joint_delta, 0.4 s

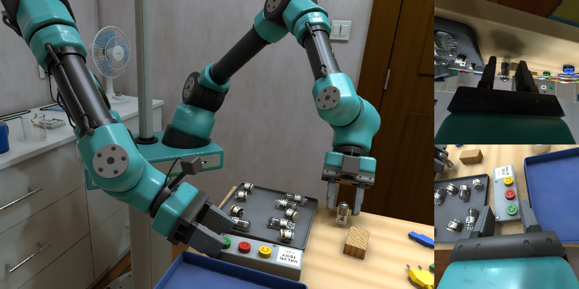R joints 1 48 89 96 29 -139, 745 -88 923, 64 65 -41, 72 -70 0, 49. L joints -4 45 87 12 25 -56, 753 181 923, 41 -42 -81, 71 71 -1, 38. Camera 1161 -317 1253, -84 43 -34, 45 89 4

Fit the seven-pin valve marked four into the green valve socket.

R500500500500500500490 L488491497442528519500
